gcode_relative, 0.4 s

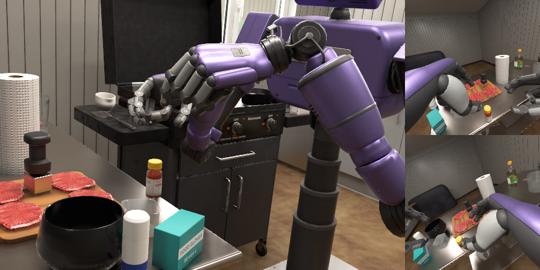R 723 -92 149, 57 66 -50, 77 -63 4, 83, tips 26 27 217, 41 137 219, 11 137 219, -17 71 115, -38 69 104. L 769 80 230, 20 -54 -82, -94 14 -32, 42, tips 27 -34 218, 27 -129 219, 11 -76 130, -17 -70 116, -37 -69 104. Camera 1423 967 462, -61 -75 -27, -79 61 8

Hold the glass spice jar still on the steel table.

T1 G91 G1 X13.7 Y24.3 Z-55.9 A-1.1 B2.5 C-0.7 S83.9
T2 G91 G1 X-6.3 Y-36.0 Z-34.4 A14.7 B-4.0 C-6.4 S42.9
T2 M100 (index) -0.8 -1.2 -0.1
